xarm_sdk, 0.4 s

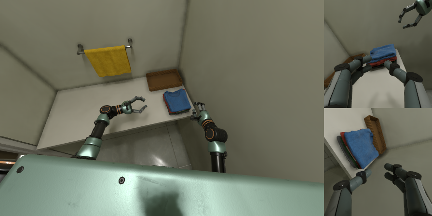R 513 -172 214, 88 21 -42, 45 -14 88, 29, tips 0 -23 145, 12 22 147, -12 22 146. L 541 168 183, 48 -86 -15, -83 -40 -38, 28, tips 0 23 145, 12 -22 146, -12 -22 146. Base. Head 5 57. Camera 122 7 790, 54 5 -84, 9 -100 0
right.set_servo_cartesian([512.6, -172.3, 213.6, 115.4, -12.8, 97.7])
right.set_gripper_position(193)
right.move_thumb(0.0, -23.4, 145.3)
right.move_index(11.5, 22.2, 146.6)
right.move_middle(-11.5, 22.3, 146.3)
left.set_servo_cartesian([540.8, 168.2, 182.9, -111.4, -65.9, -131.2])
left.set_gripper_position(189)
left.move_thumb(0.0, 22.9, 145.2)
left.move_index(11.5, -22.2, 146.3)
left.move_middle(-11.5, -22.2, 146.1)
base.move(0.0, 0.0, 0.0)
head.move(5.0, 57.0)

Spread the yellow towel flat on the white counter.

right.set_servo_cartesian([512.7, -171.8, 216.7, 115.5, -13.2, 97.2])
right.set_gripper_position(191)
right.move_thumb(0.0, -23.5, 145.4)
right.move_index(11.5, 22.7, 146.3)
right.move_middle(-11.5, 22.6, 146.3)
left.set_servo_cartesian([541.6, 172.8, 184.9, -112.4, -68.5, -129.3])
left.set_gripper_position(188)
left.move_thumb(0.0, 22.8, 145.2)
left.move_index(11.5, -22.4, 146.2)
left.move_middle(-11.5, -22.5, 146.2)
